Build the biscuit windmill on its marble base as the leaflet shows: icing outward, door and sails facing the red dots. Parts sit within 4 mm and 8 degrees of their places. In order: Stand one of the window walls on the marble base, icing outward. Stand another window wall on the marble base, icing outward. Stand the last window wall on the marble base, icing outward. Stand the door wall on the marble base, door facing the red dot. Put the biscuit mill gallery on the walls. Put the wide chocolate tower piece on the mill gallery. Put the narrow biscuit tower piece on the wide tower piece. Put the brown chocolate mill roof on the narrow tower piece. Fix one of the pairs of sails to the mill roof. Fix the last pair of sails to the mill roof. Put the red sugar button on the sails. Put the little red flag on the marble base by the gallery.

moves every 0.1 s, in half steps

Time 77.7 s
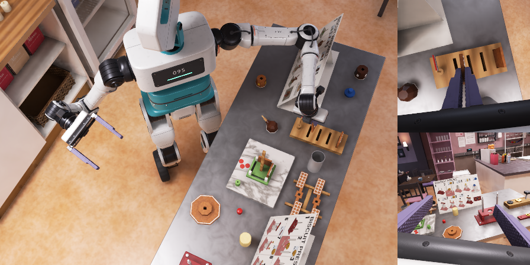C562 R393832405578516440438526426128e346884487 L594894464533593516583480448007e582829528

L514390456480528471500
L513398439485530476507
L512420417493530486500
L512444400499532494500e499498428
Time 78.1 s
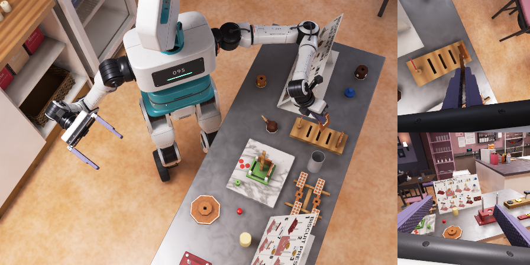C562 R393832406578516440438526426128e346884487 L597871451550587495564460435007e583827525

L511472386501534496500e495502421
L508490379501534496500
L498500379501536496500
L488502379499536494500
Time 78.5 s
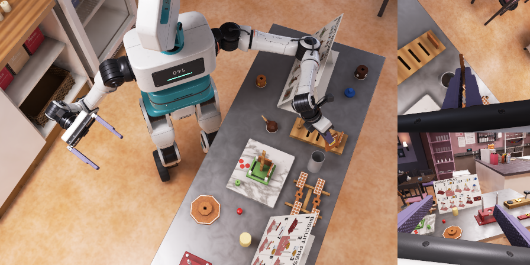C562 R393832405578516440438526426128e345884486 L599867428549586486547461421007e581828506

L468502386499536494500
L443502395499536494500
L418500415499536494500
L401502439501536494500
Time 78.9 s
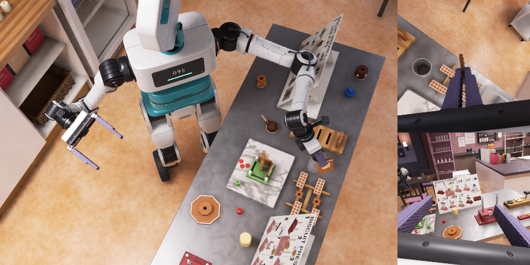C562 R393832405578516440438526426128e345884487 L587867402547584472519460410007e575829491

L390502470501536494500e487498475
L384502497503534495500
L384500517503532495500
L387502530506530493500
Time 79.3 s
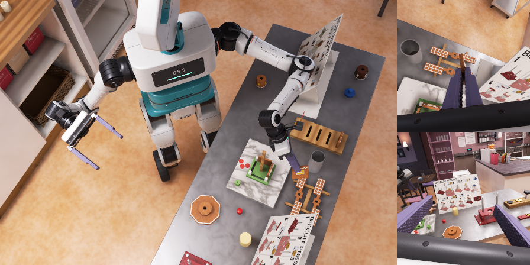C562 R393832405578516440438526426128e345884487 L562867399543582462493461408007e573829487

L391510538508530493500
L394522542511528496500
L407548543521526498500
L422576538533524501500
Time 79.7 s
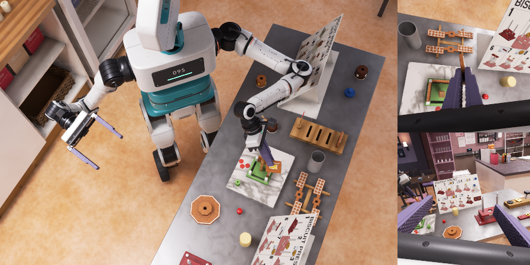C562 R393832405578516440438526426128e345884487 L539873408537584460471470409007e570832482

L444600531540522503500
L466610525545520502500
L482596517534516501500
L494574509520512502500e489518494
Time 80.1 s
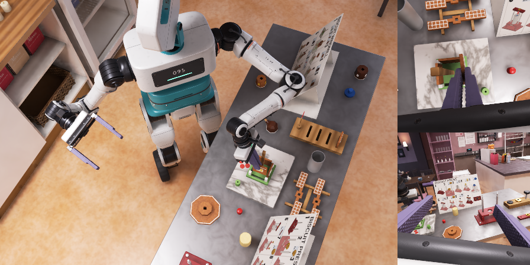C562 R393832405578516440438526426128e345884487 L530895413532593482457497410007e564839476

L499544504508506502500
L500516500
hold
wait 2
L500502500
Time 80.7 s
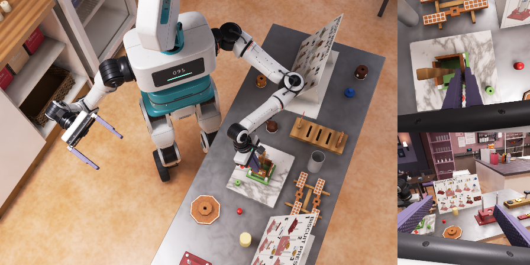C562 R393832405578516440438526426128e345884487 L530901414531594484455500411007e563840476

L498506500
L498510500
L498512500
L500510500
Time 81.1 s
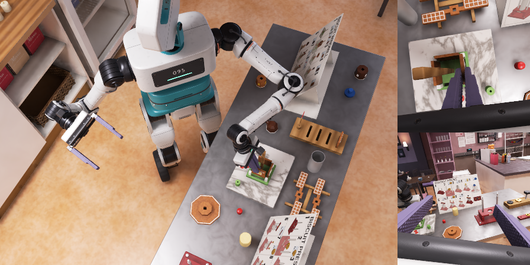C562 R393832405578516440438526426128e345884487 L529903414531594484455500411007e563841476

L500510498
L500510498
L500510500
L500510502
